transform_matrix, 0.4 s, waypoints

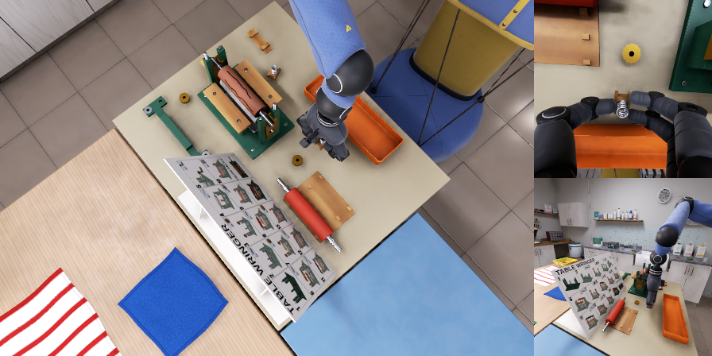R 703 -131 43, -1 -1 -100, -19 -98 1, 18, tips 0 -22 159, 15 18 161, -15 18 161. Base. Camera 1065 19 1107, -18 -18 -97, -63 77 -3
matrix: 0.982 -0.189 -0.010 0.703 -0.189 -0.982 -0.005 -0.131 -0.009 0.007 -1.000 0.043; gripper: 0.018; thumb: 0.000 -0.022 0.159; index: 0.015 0.018 0.161; middle: -0.015 0.018 0.161
base: 0.000 0.000 0.000

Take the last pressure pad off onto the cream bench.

matrix: 0.982 -0.190 -0.003 0.704 -0.190 -0.982 0.000 -0.131 -0.003 0.000 -1.000 0.013; gripper: 0.003; thumb: 0.000 -0.014 0.155; index: 0.015 0.013 0.158; middle: -0.015 0.013 0.158
